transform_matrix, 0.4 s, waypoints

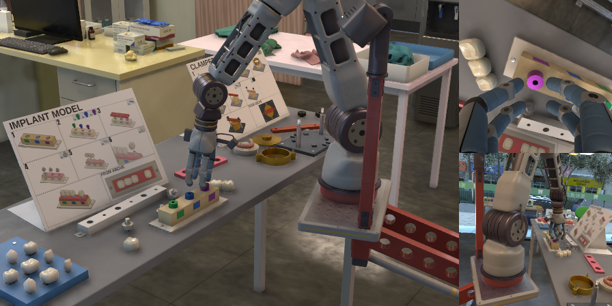R 671 202 74, 13 1 -99, -10 100 0, 29, tips 19 -23 146, 18 22 146, -18 23 146, -18 -22 146. Base. Camera 82 1785 826, 28 -88 -37, -95 -30 0
matrix: -0.986 -0.095 0.134 0.671 -0.094 0.995 0.013 0.202 -0.135 0.000 -0.991 0.074; gripper: 0.029; thumb: 0.019 -0.023 0.146; index: 0.018 0.022 0.146; middle: -0.018 0.023 0.146; ring: -0.018 -0.022 0.146
base: 0.000 0.000 0.000

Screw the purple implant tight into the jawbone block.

matrix: -0.623 -0.778 0.077 0.664 -0.771 0.628 0.106 0.213 -0.131 0.007 -0.991 0.075; thumb: 0.019 -0.022 0.146; middle: -0.018 0.022 0.146
